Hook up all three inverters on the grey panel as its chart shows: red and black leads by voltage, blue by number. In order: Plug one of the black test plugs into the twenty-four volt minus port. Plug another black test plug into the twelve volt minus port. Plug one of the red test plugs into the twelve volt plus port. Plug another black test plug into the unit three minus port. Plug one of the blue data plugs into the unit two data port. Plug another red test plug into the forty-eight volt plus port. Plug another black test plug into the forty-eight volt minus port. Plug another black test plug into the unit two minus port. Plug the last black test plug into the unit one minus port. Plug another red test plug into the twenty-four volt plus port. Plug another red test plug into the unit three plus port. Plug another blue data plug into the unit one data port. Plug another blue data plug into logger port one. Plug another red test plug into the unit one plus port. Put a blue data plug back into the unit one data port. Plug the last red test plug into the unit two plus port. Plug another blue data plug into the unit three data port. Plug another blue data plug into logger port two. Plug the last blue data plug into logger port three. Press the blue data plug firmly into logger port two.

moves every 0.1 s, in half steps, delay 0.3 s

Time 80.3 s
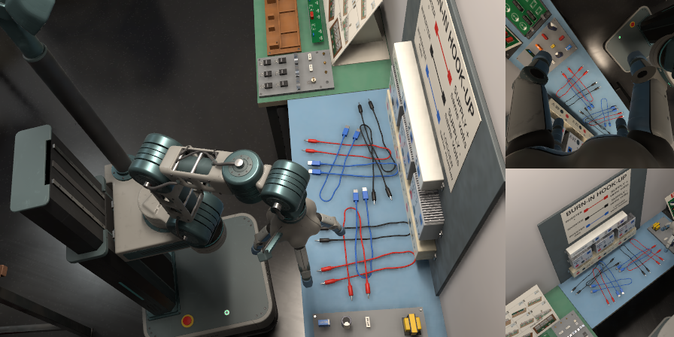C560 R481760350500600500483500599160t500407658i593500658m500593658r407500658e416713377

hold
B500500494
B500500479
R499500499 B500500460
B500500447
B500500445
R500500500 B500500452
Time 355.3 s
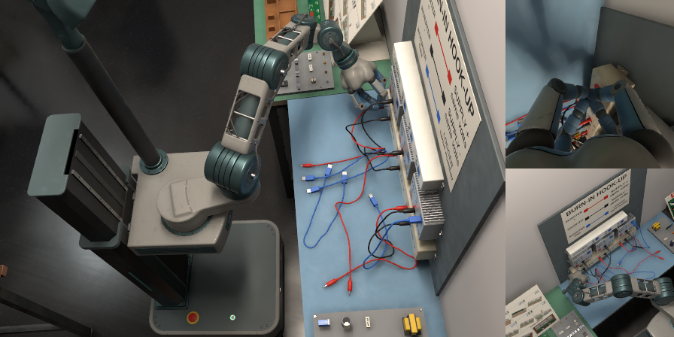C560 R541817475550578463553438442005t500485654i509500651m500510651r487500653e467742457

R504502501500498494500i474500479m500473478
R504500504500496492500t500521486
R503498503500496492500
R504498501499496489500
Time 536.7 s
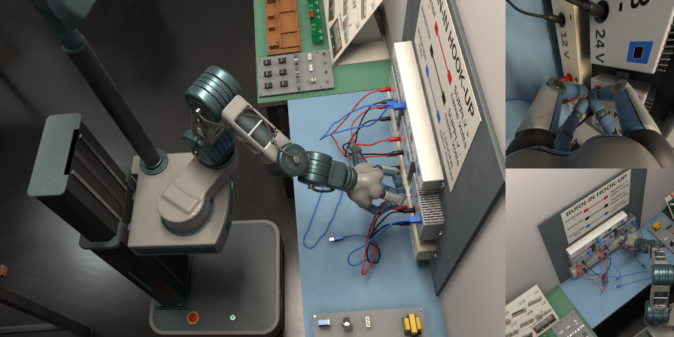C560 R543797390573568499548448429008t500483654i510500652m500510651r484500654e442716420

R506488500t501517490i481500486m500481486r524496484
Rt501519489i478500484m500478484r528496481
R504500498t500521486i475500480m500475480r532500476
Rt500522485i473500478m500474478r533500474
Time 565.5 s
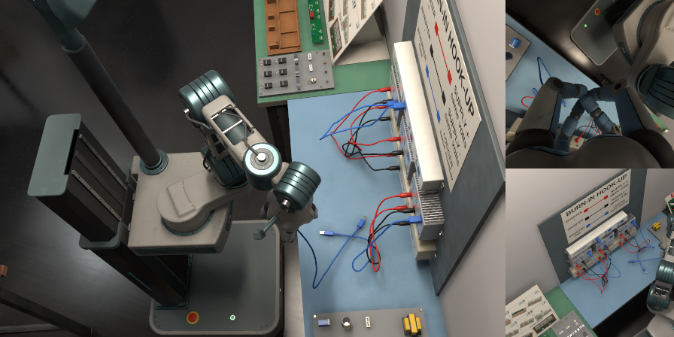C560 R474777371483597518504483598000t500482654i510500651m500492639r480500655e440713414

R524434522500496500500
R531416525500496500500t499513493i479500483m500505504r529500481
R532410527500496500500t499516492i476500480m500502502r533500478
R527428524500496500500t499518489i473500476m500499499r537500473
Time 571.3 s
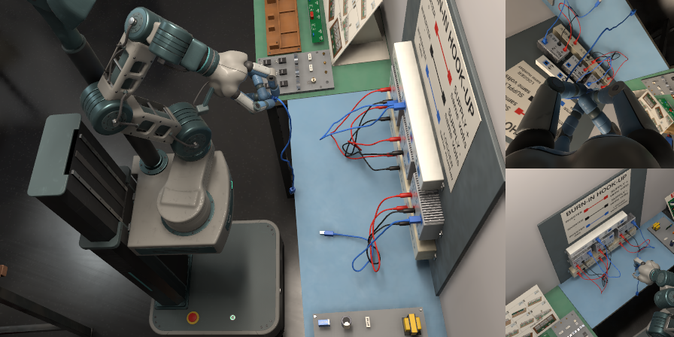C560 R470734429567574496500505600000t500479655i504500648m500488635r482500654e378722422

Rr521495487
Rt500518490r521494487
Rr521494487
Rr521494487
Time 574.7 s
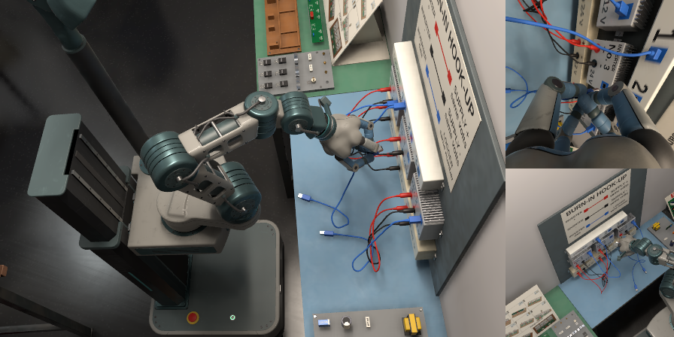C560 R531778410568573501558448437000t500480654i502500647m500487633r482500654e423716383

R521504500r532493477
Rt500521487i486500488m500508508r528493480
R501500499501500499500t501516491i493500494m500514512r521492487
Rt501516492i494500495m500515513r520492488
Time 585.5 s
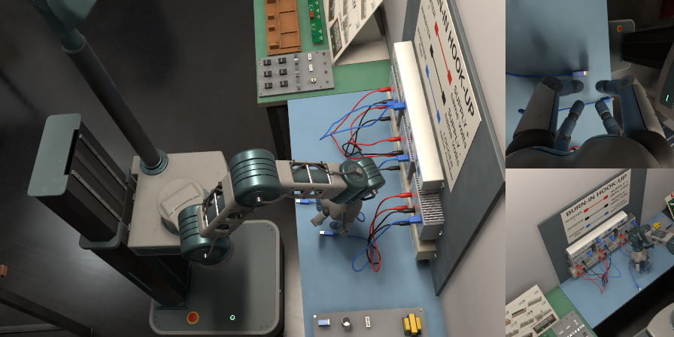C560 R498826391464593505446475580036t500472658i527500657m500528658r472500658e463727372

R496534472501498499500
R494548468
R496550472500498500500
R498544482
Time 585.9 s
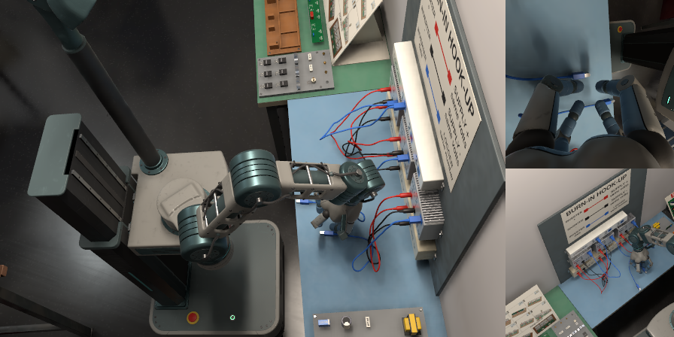C560 R498829389465593505445475580036t500472658i527500657m500528658r472500658e463728371

R498532493
R499518499
Rm500498499r499500500
Rt500508497i486500494m500484493r513500495
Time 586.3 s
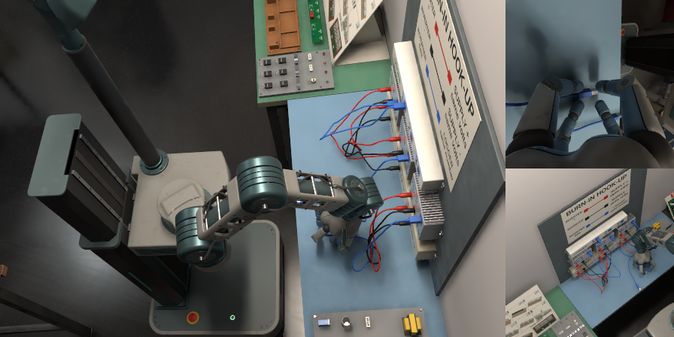C560 R497837385464593505445474579035t500473657i527500657m500528658r473500657e466731370

Rt500516492i472500485m500470484r526500486
Rt500523487i464500477m500463476r535500478
Rt500516492i476500485m500477485r526500484
Ri481500489m500481489
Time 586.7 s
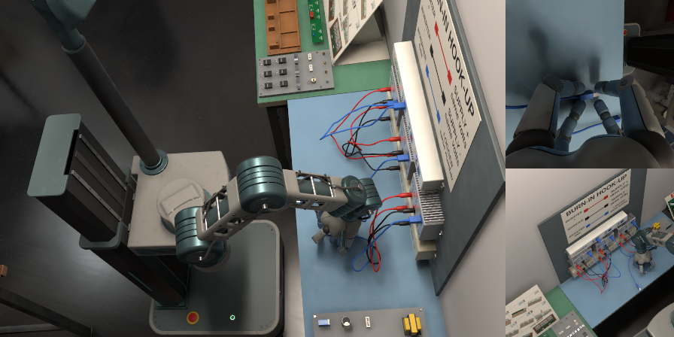C560 R497839384465594505445475580015t500481654i516500653m500515653r482500654e466731370

Rt500520488i474500481m500474481r532500477
R500506503t500522487i472500480m500472479r534500475
Ri471500479m500472478
R501508501
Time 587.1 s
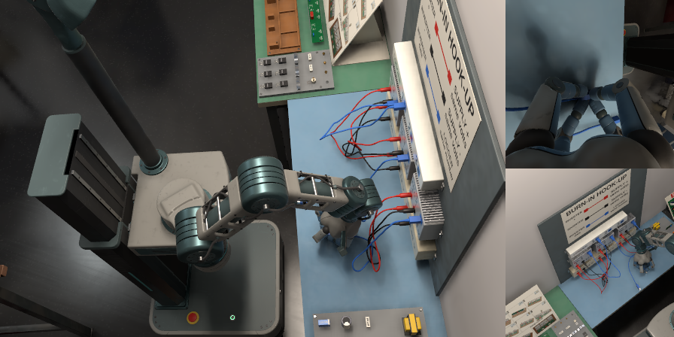C560 R497839384465593505445475579010t500482653i512500651m500511651r484500653e466731370

Ri471500478r534500474
hold
R501506501
R500502503
R500498503
R500492500
R500480500
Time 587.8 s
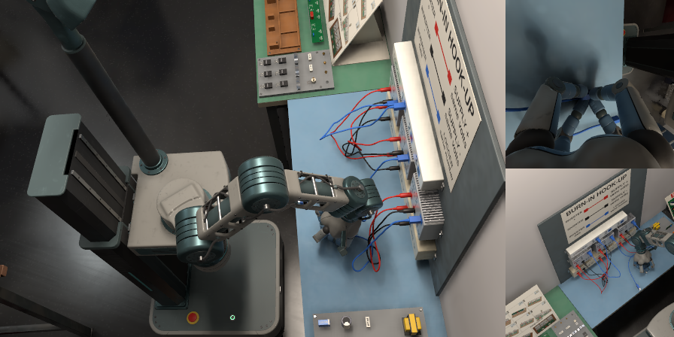C560 R497838384464593505445475580009t500482653i512500651m500511651r484500653e467732370

R500468500
R500464500
R500466500
R500480500
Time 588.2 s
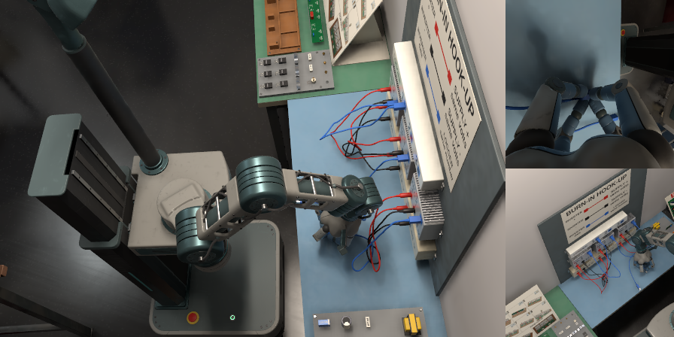C560 R497835385465593505445475579009t500482653i512500651m500510651r484500653e465730370

hold
hold
R499492504501512496500
R497480506501528493500
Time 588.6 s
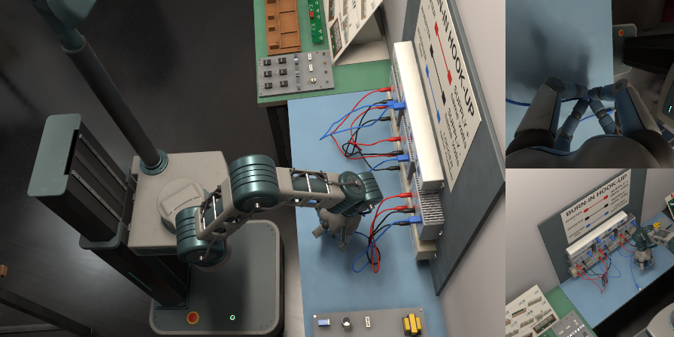C560 R497830384465593505445475580009t500482653i512500651m500510651r484500653e463728369

R496466507504552487500
R496456510506572484500
R495446512511586485500
R496440516515590487500
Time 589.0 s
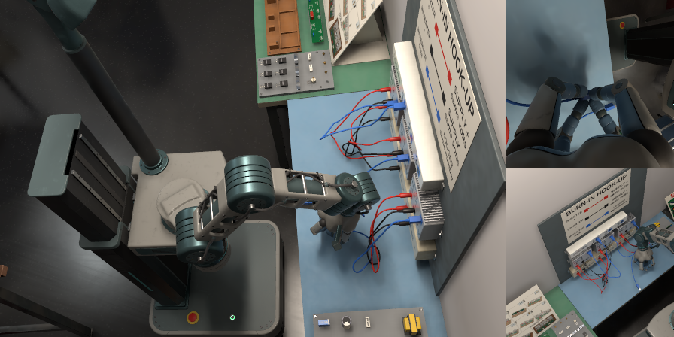C560 R497827386471595512460477589009t500482653i512500651m500510651r484500653e457724367

R502436518515592489500
R508432524517594491500
R514430526517594491500
R517428529518592492500e409484496
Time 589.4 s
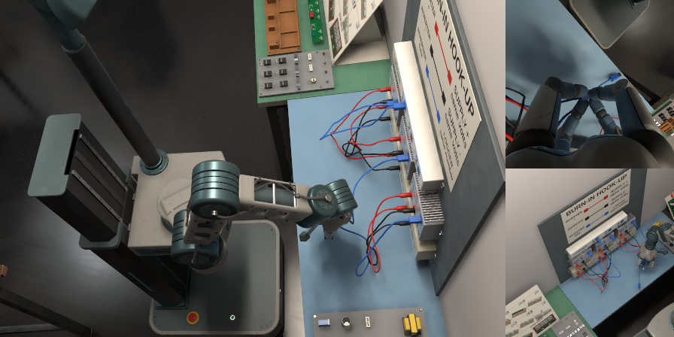C560 R497815390496595530517471594009t500482653i512500651m500510651r484500653e440717362

R520426529522590493500
R520424526528590493500
R522428523538588494500
R524430522548582495500
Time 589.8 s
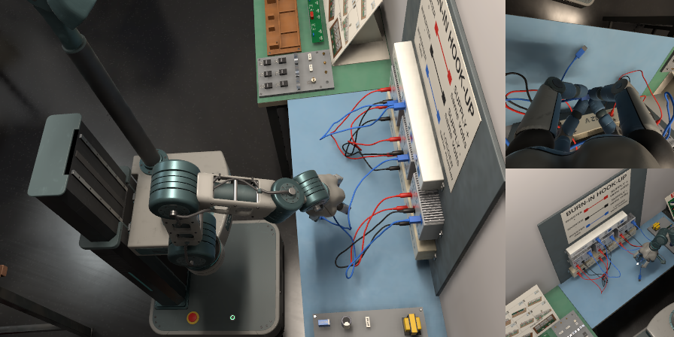C560 R501802395521591535564460566009t500482653i512500651m500510651r484500653e426713362

R529436518558576499500
R531446517562566503500
R520468510544540502500
R509488502518516501500
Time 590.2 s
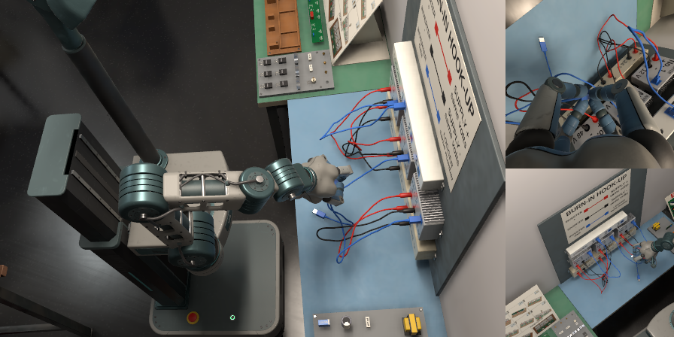C560 R506786400548579539585447504009t500482653i512500651m500510651r484500653e410713361

hold
hold
R499500499500498500500
R499500499
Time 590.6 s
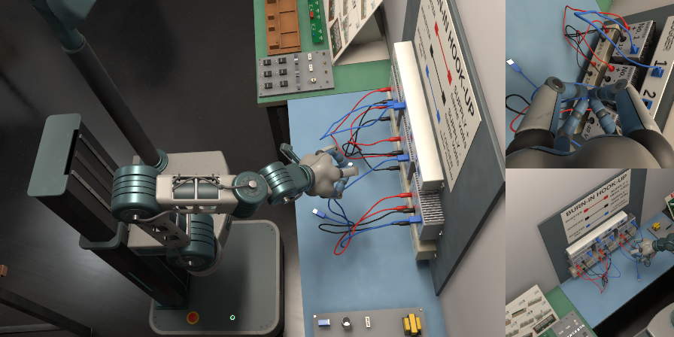C560 R510780402557569544582451469009t500482653i512500651m500510651r484500653e407713361

R500500500
hold
hold
R516482506534522504500
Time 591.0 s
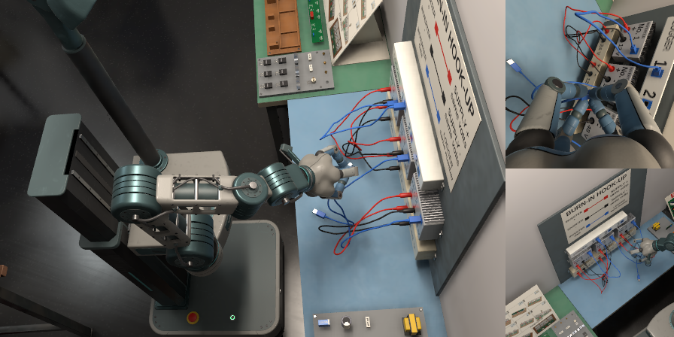C560 R510780402557569545582451470009t500482653i512500651m500510651r484500653e407713361

R529464513568544508500
R536456514587552514500
R536456517590546517500
R545458516593536520500
R552460517594526521500
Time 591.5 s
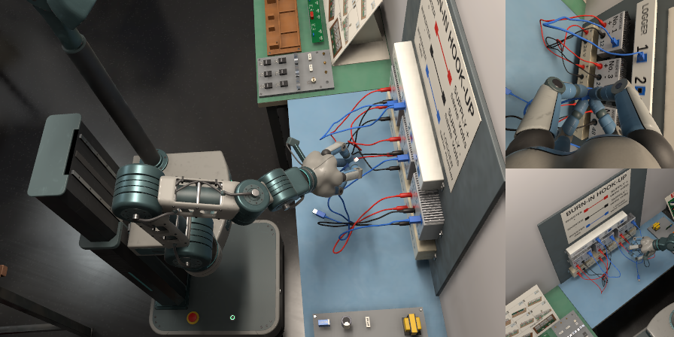C560 R515774404566553554573474436009t500482653i512500651m500510651r484500653e408713361

R566466514590514526500
R574474514585504526500
R573488509572502522500e625532473
R564500504559502519500e605538477
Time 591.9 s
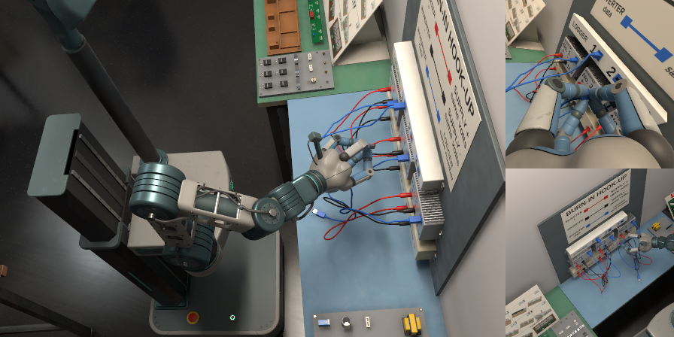C560 R524766408571528564558526423009t500482653i511500651m500510651r484500653e417713361

R544504502542502511500
R530506503526502507500
R513502504513502504500
R503500500
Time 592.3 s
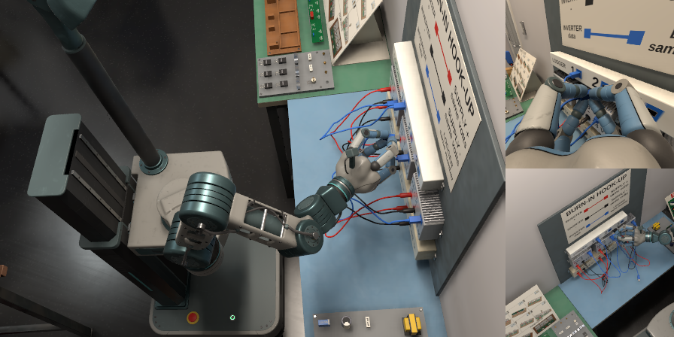C560 R539764409570506572549569447009t500482653i511500651m500510651r484500653e445720356

R499502499501500499500
R500502500
hold
hold
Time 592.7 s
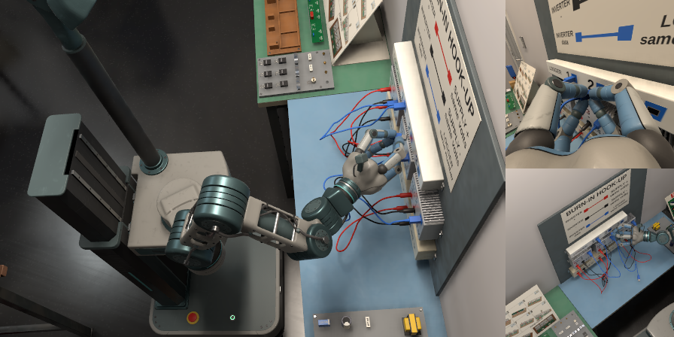C560 R540764409570503571548572450009t500482653i511500651m500510651r484500653e448721355

hold
hold
hold
hold
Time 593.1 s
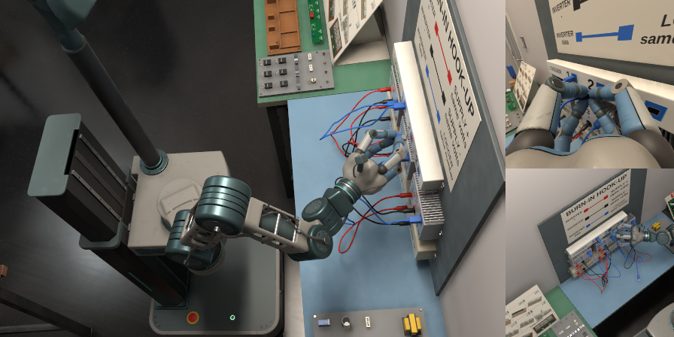C560 R541764410570502571548572451009t500482653i511500651m500510651r484500653e448721355

hold
R504498498507490501500
R508498497514482499500
R514502494513480501500
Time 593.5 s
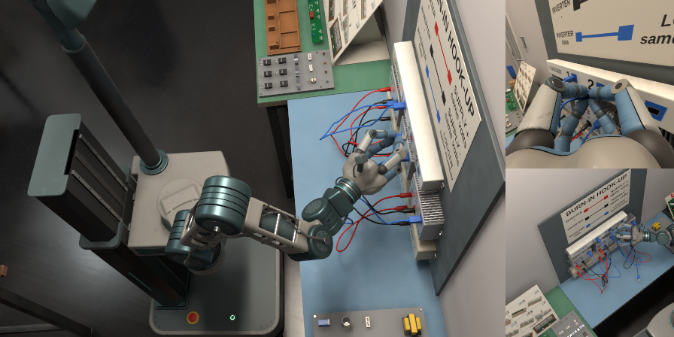C560 R541764410570502571548572451009t500482653i511500651m500510651r484500653e448721355

R513502495506484500500
R510500498501490499500
R508500500
R507500498
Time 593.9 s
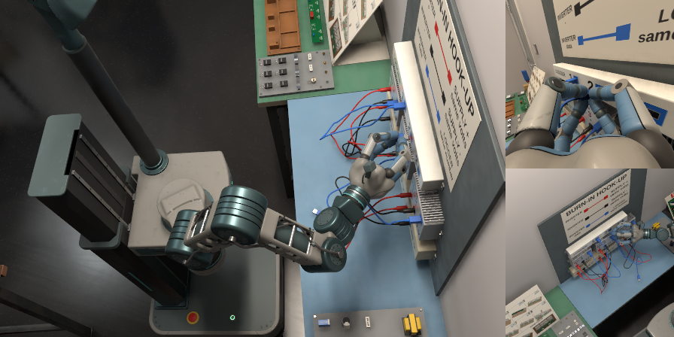C560 R542764409561497580553576462009t500482653i511500651m500510651r484500653e457727351

R504500496
R502502491
R504502490500502500500
R502502489503510500500
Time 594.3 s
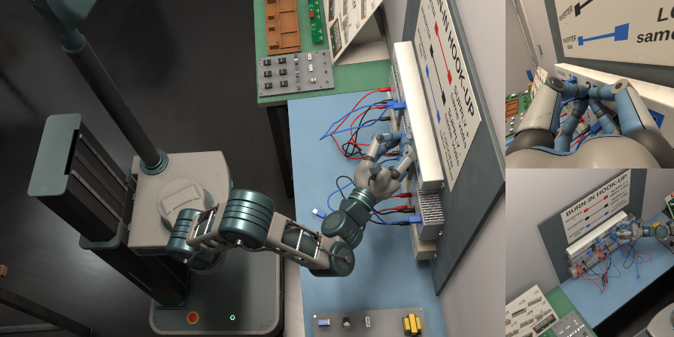C560 R544764409559497581554575463009t500482653i511500651m500510651r484500653e459728351

R501502490504518501500
R498500496499520501500t500521488i476500481m500476481r531500478
R499498501490520502500t500516491i482500487m500483488r524500485
R497498500493520502500
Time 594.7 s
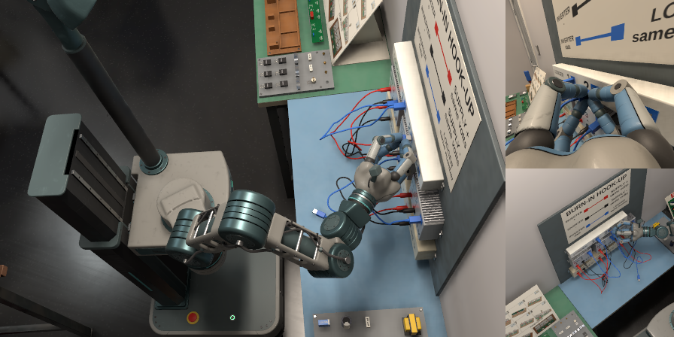C560 R544764407563495577552576462007t500482653i510500651m500508650r485500653e457728351

R497500500500518503500t500519489i478500484m500479484r528500481
R501502501503512503500i479500484m500480485r527500481
Rt500517491i482500487m500483488r524500484
hold
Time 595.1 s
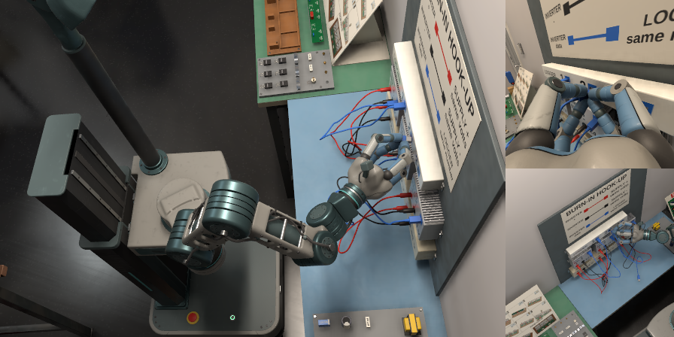C560 R544764407573499568545575453007t500481654i510500651m500508650r485500653e451722355

Rt500520489i478500484m500479484r528499481
Rt500522486i475500480m500476480r531499477
R503500500500496500500t500524485i473500478m500474479r533499475
R503500500501488499500r533499475
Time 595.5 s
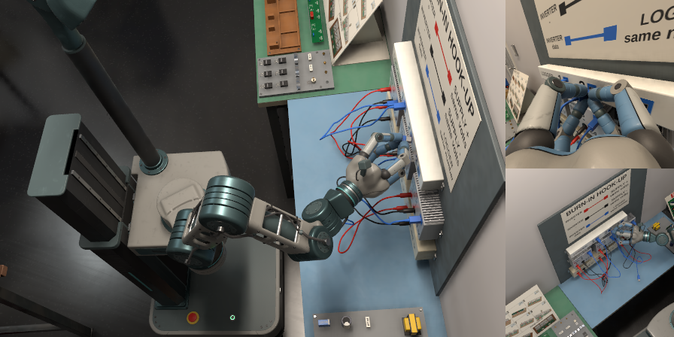C560 R543764407575498566544576452007t500481654i510500651m500508650r485500653e450722356

R503500503501484499500r533499475
R503500503501482499500
R502500504500484497500t500521488i477500482m500478483r529499479
R502500504500488500500t500516491i483500488m500484489r523499485
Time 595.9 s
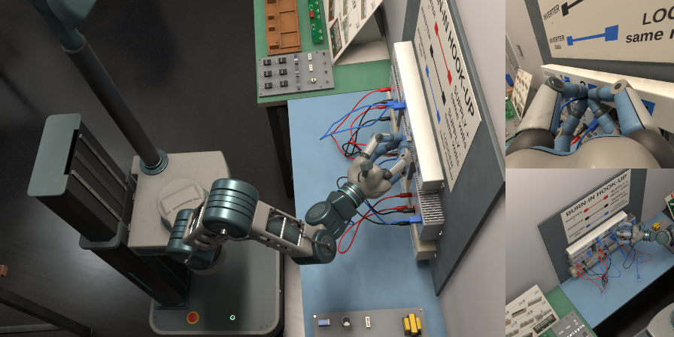C560 R544764407570498571548576456006t500482654i510500651m500507650r485500653e453724354

R503500503500494500500t500516492i484500489m500486490r521499487
Rr521499487
R503500500500502500500r522499487
R503498500500504500500r522499486
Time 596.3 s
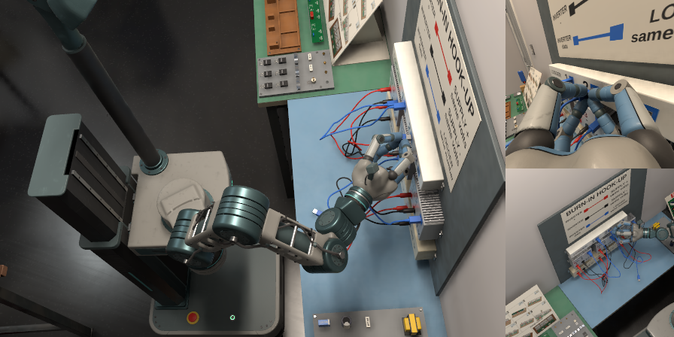C560 R544764408564497577551576460007t500481654i510500651m500508650r485500653e456726352

R501498501500504500500t500511494i490500494m500491494r515499491
Rt500512494r516499491
Rt500515492i486500491m500487491r520499488
Rt500518490i481500487m500482488r525499484
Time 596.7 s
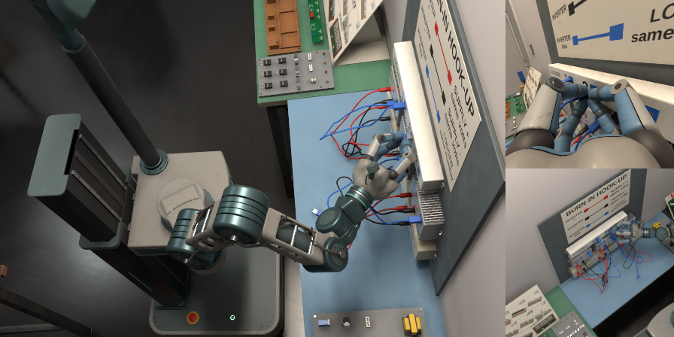C560 R544764408565497576551576459007t500481654i510500651m500508650r485500653e456726352

Rt500520488i478500483m500479484r528499480
Rt500523486i474500480m500476481r532499477
Rt500524485i473500478m500475479r533499475
R501500499500504500500r533499475
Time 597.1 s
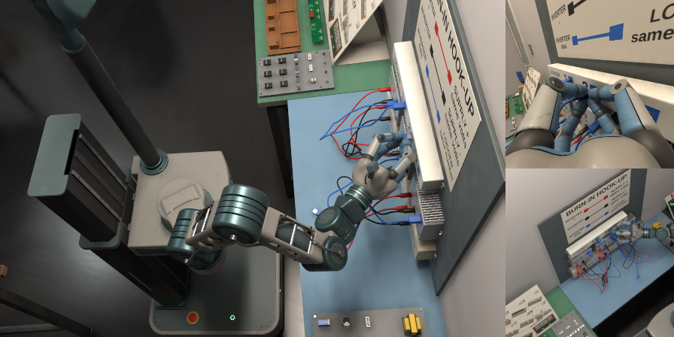C560 R544764408565497576551576459007t500481654i510500651m500508650r485500653e456726352

R501500499500508500500r533499475
R503500497500512500500r533498476
R501500496500512500500r532498476
R501500496499512501500r532498476
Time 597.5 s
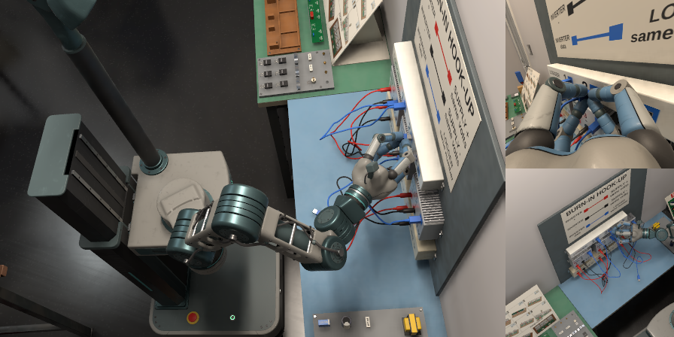C560 R544764408566497575550576458006t500482654i510500651m500507650r485500653e456726353

R503500494499512501500t500524485i472500478m500474479r534500473
R503500494500510500500
hold
hold
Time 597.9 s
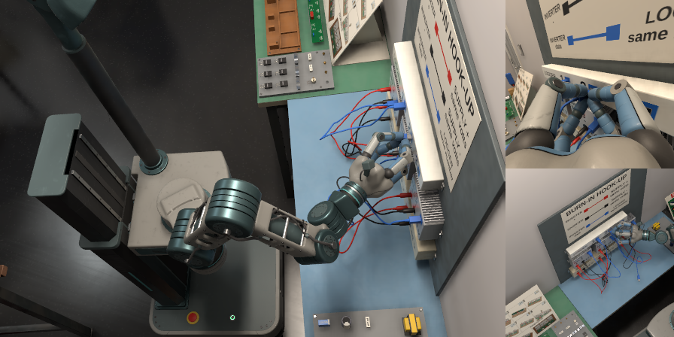C560 R544764408573498569546576454006t500482654i510500651m500507650r485500653e452723355

hold
R504500493500504500500
R502500491499508501500
R502500489499510501500
R502500489500508500500
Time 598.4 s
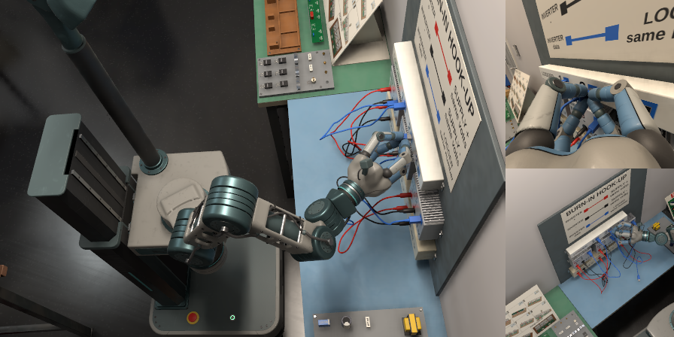C560 R544764408574498568545576453006t500482654i510500651m500507650r485500653e452722356

R502500491500506500500
hold
hold
R503502494
